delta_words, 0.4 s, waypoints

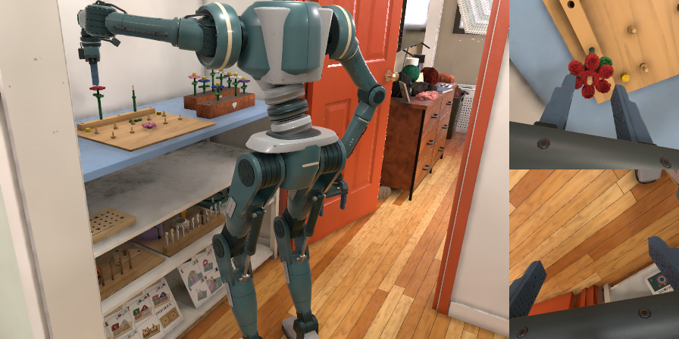R 333 781 1590, 0 100 1, -85 0 -53, 110. L -568 248 1529, -1 100 0, 30 1 -95, 39. Base. Camera 1283, 0 36 93, 100 -1 0

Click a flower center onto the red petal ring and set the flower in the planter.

R right 0 L left 13 down 1 near 70 cw 30 close 11 B500500500
